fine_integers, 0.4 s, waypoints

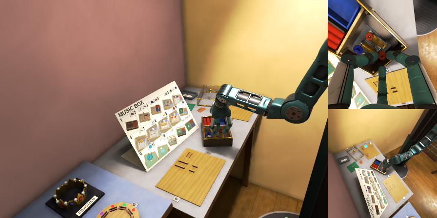R 289 -352 72, 0 1 -100, 16 99 1, 27, tips 0 -18 151, 16 9 153, -25 14 152. Base. Camera 727 496 734, -17 -86 -48, -96 25 -10
28869,-35175,7168,2555,31290,91,2679,0,-1819,15079,1553,897,15326,-2508,1448,15228,0,0,0

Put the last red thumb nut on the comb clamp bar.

28249,-35369,6758,2686,31313,18,2564,0,-1701,15126,1445,850,15284,-2517,1465,15311,-20,0,-2
